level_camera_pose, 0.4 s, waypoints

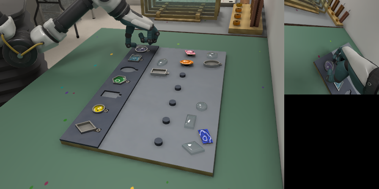R -26 352 762, 0 100 0, 98 0 20, 24, tips 16 20 107, 17 74 108, 7 43 74, -10 40 66, -21 39 59. Base. Camera 380, -5 59 81, 100 8 0
R494588441500600500598500520024t500500500i500500500m500500500r500500500l500500500 B500500500

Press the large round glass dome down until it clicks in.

R499589441500600500598500520024i499499500m500500499r500500501
